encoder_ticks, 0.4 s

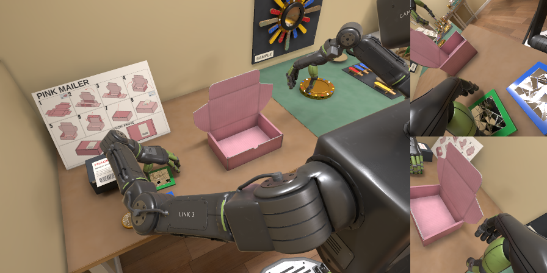R joints 46 42 -27 101 67 -84 5, 517 -208 199, -9 13 -99, 85 53 0, 42, tips 15 18 125, 21 75 125, 4 75 125, -12 76 122, -28 78 110. L joints 46 38 -28 51 82 -94 -100, 517 344 28, 5 -1 -100, 8 100 0, 96, tips 15 11 123, 21 -105 125, 5 -105 126, -13 -107 122, -28 -105 102. Torso joints 427. Base. Camera -115 400 786, 67 -25 -70, -41 -91 -8
2567,2530,1737,3201,2811,1097,2105,42,15,18,125,21,75,125,4,75,125,-12,76,122,-28,78,110,2574,2475,1732,2628,2985,983,912,96,15,11,123,21,-105,125,5,-105,126,-13,-107,122,-28,-105,102,427,0,0,2048

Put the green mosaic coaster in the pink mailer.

2568,2529,1736,3200,2810,1097,2105,42,15,18,125,21,75,125,4,75,126,-12,76,122,-28,78,110,2563,2458,1728,2614,2975,1005,903,96,15,12,123,21,-106,125,4,-106,126,-12,-107,122,-28,-105,102,427,0,0,2048
